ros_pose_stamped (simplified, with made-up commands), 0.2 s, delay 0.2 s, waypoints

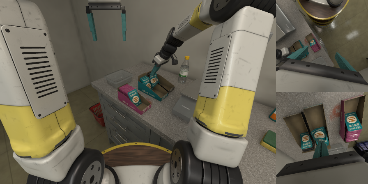R 675 -117 156, 32 33 -89, -70 71 1, 2. L 502 104 406, 0 0 -100, 0 100 0, 110. Camera -48 -2 509, 82 -2 -57, -2 -100 0
right_pose: {position: {x: 0.6754, y: -0.1170, z: 0.1563}, orientation: {x: -0.368, y: 0.899, z: 0.092, w: 0.218}}
right_gripper: {position: 0.0022}
left_pose: {position: {x: 0.5023, y: 0.1038, z: 0.4059}, orientation: {x: 0.000, y: -1.000, z: 0.000, w: 0.001}}
left_gripper: {position: 0.1100}

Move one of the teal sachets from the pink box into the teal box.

right_pose: {position: {x: 0.6836, y: -0.1022, z: 0.0941}, orientation: {x: -0.367, y: 0.894, z: 0.097, w: 0.238}}
right_gripper: {position: 0.0025}
left_pose: {position: {x: 0.5023, y: 0.1038, z: 0.4059}, orientation: {x: 0.000, y: -1.000, z: 0.000, w: 0.000}}
